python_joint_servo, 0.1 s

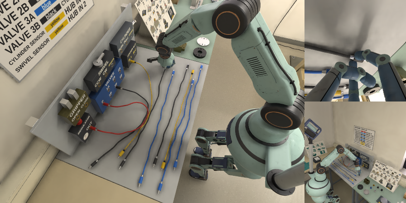R joints 20 35 96 -26 36 94, 466 -263 14, -1 -33 -94, -3 -94 33, 18, tips 0 28 103, 11 1 143, -11 1 143. Torso joints 216. Base. Camera 312 435 787, 17 -49 -86, -94 -34 1
arm.servo_j([0.347, 0.618, 1.683, -0.460, 0.622, 1.635])
arm.gripper.move(0.018)
arm.move_thumb(0.000, 0.028, 0.103)
arm.move_index(0.011, 0.001, 0.143)
arm.move_middle(-0.011, 0.001, 0.143)
torso.move(0.216)
base.move(0.000, 0.000, 0.000)

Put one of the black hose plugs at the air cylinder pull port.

arm.gripper.move(0.014)
arm.move_index(-0.009, -0.001, 0.132)
arm.move_middle(0.009, 0.000, 0.132)
